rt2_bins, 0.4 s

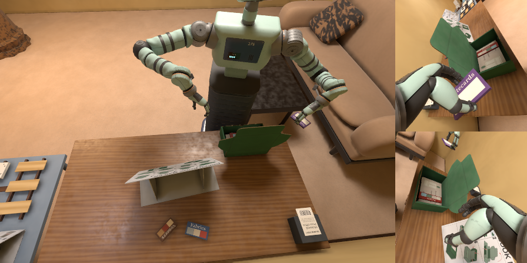R 405 -169 1069, -1 0 -100, 39 92 -1, 54, tips 13 6 105, 18 72 105, 3 72 106. L 321 358 1007, 1 0 -100, -68 73 -1, 52, tips 13 -8 105, 18 -72 105, 3 -72 105. Base. Camera 977 -106 1769, -54 -7 -84, -15 99 2

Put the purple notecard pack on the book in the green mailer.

0 128 128 128 128 128 128 85 128 128 128 128 128 128 128 128 128 138 80 104 129 129 98 139 128 128 128 128 128 128 128 128 128 128 128 128
